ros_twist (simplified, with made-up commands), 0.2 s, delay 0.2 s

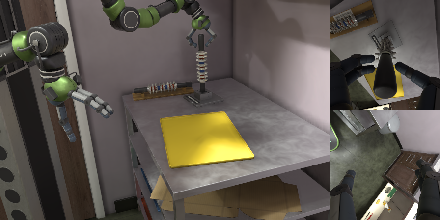R 304 -238 1080, 57 -6 -82, 82 -7 57, 126, tips 0 -75 146, 12 74 147, -12 74 147. L 486 651 1076, -2 -1 -100, 100 1 -2, 38, tips 0 28 129, 12 -27 131, -12 -27 131. Base. Camera 699 -939 1435, -24 89 -39, 97 22 -7

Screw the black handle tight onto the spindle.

right_twist: {linear: {x: 0.002, y: -0.001, z: -0.001}, angular: {x: 0.00, y: 0.00, z: 0.00}}
right_gripper: {position: 0.126}
right_thumb: {thumb_x: 0.000, thumb_y: 0.000, thumb_z: 0.000}
right_index: {index_x: 0.000, index_y: 0.000, index_z: 0.000}
right_middle: {middle_x: 0.000, middle_y: 0.000, middle_z: 0.000}
left_twist: {linear: {x: 0.004, y: -0.003, z: 0.001}, angular: {x: 0.01, y: -0.02, z: -0.54}}
left_gripper: {position: 0.012}
left_thumb: {thumb_x: 0.000, thumb_y: -0.029, thumb_z: -0.001}
left_index: {index_x: 0.000, index_y: 0.023, index_z: -0.001}
left_middle: {middle_x: 0.000, middle_y: 0.028, middle_z: -0.001}
cmd_vel: {linear: {x: 0.000, y: 0.000}, angular: {z: 0.00}}
